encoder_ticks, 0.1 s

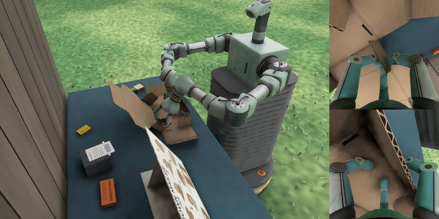R joints 85 16 -90 88 -119 111 97, 467 -27 8, -21 3 -98, -47 87 12, 52, tips 0 -34 133, 30 18 136, -29 17 134. L joints 85 30 -84 100 -152 99 129, 616 120 65, 51 -2 -86, 3 100 0, 1, tips 0 10 132, 5 -5 131, -6 -5 131. Torso joints 251. Base. Camera 866 1004 853, -24 -76 -61, -95 32 -3
3020,2228,1027,3045,698,3312,3151,52,0,-34,133,30,18,136,-29,17,134,3020,2393,1087,3190,319,3170,3512,1,0,10,132,5,-5,131,-6,-5,131,251,0,0,2048

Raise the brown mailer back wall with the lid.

3012,2218,1013,3020,697,3314,3141,70,0,-36,134,30,17,136,-56,20,141,3009,2418,1067,3282,265,3192,3577,0,0,2,126,-4,2,122,4,2,123,251,0,0,2048
